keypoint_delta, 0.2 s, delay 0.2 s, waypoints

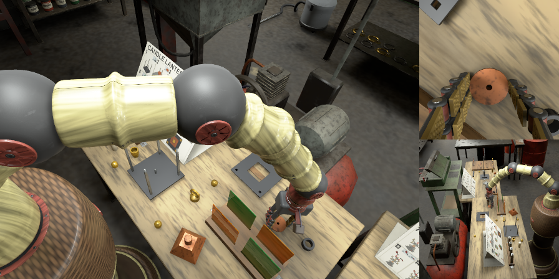R 282 839 311, -1 100 0, 100 1 -5, 53. Camera 863, 5 79 61, 100 -6 0

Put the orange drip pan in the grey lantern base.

R497456500506501502497501501
